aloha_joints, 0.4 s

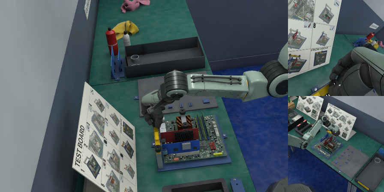R joints -19 29 78 -33 -88 61, 718 108 109, 1 0 -100, 69 -72 1, 13, tips 19 39 148, 31 70 149, 8 72 150, -14 51 68. Torso joints 709. Base. Camera 490 1070 991, 20 -77 -61, -98 -16 -12
[-0.328, 0.503, 1.354, -0.578, -1.544, 1.058, 0.11, 0.019, 0.039, 0.148, 0.031, 0.070, 0.149, 0.008, 0.072, 0.150, -0.014, 0.051, 0.068, 0.709, 0.000, 0.000, 0.000]

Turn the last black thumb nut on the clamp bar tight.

[-0.327, 0.505, 1.353, -0.576, -1.547, 1.059, 0.18, 0.019, 0.034, 0.149, 0.031, 0.076, 0.149, 0.007, 0.078, 0.150, -0.014, 0.051, 0.067, 0.709, 0.000, 0.000, 0.000]
